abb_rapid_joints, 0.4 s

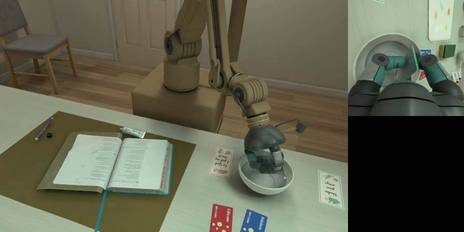R joints -45 32 159 0 50 73, 419 390 834, 46 45 -77, 83 -52 19, 2, tips 0 -12 110, 9 5 110, -10 6 110. Torso joints 9. Camera 961 297 1343, -77 -27 -57, -34 94 1
MoveAbsJ [-45.2,31.6,159.2,-0.2,49.9,73.2], vmax, fine, tool0;
g_MoveTo 2.0;
Set_thumb [0.0,-12.4,109.8];
Set_index [9.3,5.3,110.1];
Set_middle [-9.6,5.5,110.0];
Set_torso [9.4];

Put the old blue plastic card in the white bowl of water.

MoveAbsJ [-45.2,33.0,160.4,-0.2,50.1,73.2], vmax, fine, tool0;
g_MoveTo 0.0;
Set_thumb [0.0,-10.3,108.3];
Set_index [4.8,3.8,106.1];
Set_middle [-5.1,4.0,106.1];
